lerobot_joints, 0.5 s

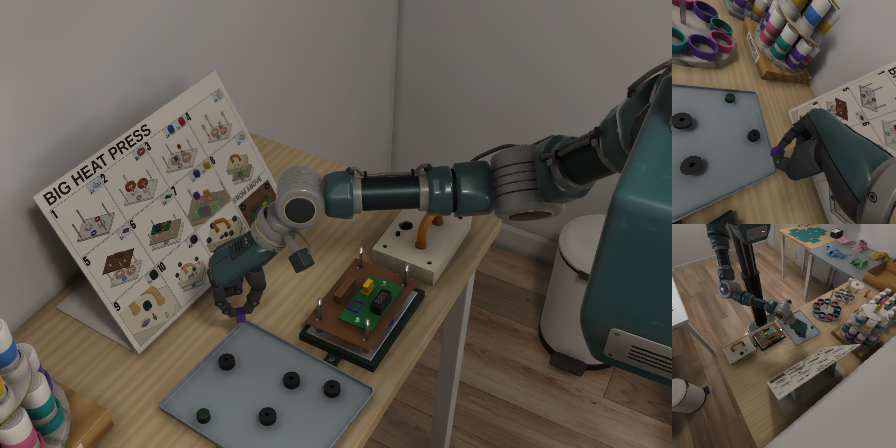R joints 35 21 -43 73 45 -52 -15, 613 -51 88, 2 0 -100, 75 66 1, 1, tips 15 35 124, 16 58 125, 7 44 66, -10 41 58, -22 41 53. Torso joints 843. Base. Camera 72 631 1024, 35 -66 -66, -88 -47 -1
{"j1.pos": 34.6, "j2.pos": 21.3, "j3.pos": -42.7, "j4.pos": 72.9, "j5.pos": 45.0, "j6.pos": -51.9, "j7.pos": -14.6, "grip.pos": 2, "thumb_x.pos": 15.1, "thumb_y.pos": 34.5, "thumb_z.pos": 123.6, "index_x.pos": 16.1, "index_y.pos": 58.2, "index_z.pos": 125.1, "middle_x.pos": 6.8, "middle_y.pos": 43.9, "middle_z.pos": 65.9, "ring_x.pos": -9.9, "ring_y.pos": 41.1, "ring_z.pos": 58.2, "little_x.pos": -21.6, "little_y.pos": 40.8, "little_z.pos": 52.9, "t1.pos": 842.5, "forward.pos": 0.0, "left.pos": 0.0, "turn_left.pos": 0.0}

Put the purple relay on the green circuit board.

{"j1.pos": 19.9, "j2.pos": 30.5, "j3.pos": -34.4, "j4.pos": 100.9, "j5.pos": 24.4, "j6.pos": -63.5, "j7.pos": 18.7, "grip.pos": 0, "thumb_x.pos": 16.0, "thumb_y.pos": 45.2, "thumb_z.pos": 120.4, "index_x.pos": 17.7, "index_y.pos": 48.1, "index_z.pos": 121.8, "middle_x.pos": 6.8, "middle_y.pos": 45.0, "middle_z.pos": 62.8, "ring_x.pos": -9.9, "ring_y.pos": 42.0, "ring_z.pos": 56.4, "little_x.pos": -21.4, "little_y.pos": 41.3, "little_z.pos": 52.0, "t1.pos": 842.5, "forward.pos": 0.1, "left.pos": 0.1, "turn_left.pos": 0.0}
